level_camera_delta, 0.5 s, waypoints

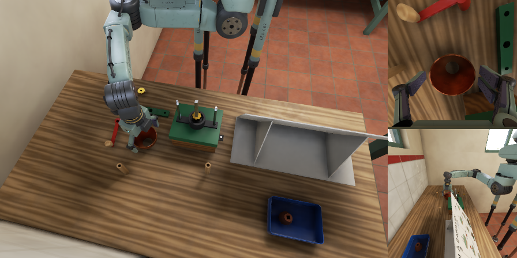R -193 676 325, 0 100 0, 46 0 89, 107. Base. Camera 725, -2 89 46, 100 2 0

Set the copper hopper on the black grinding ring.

R500500500500501500475 B500500500
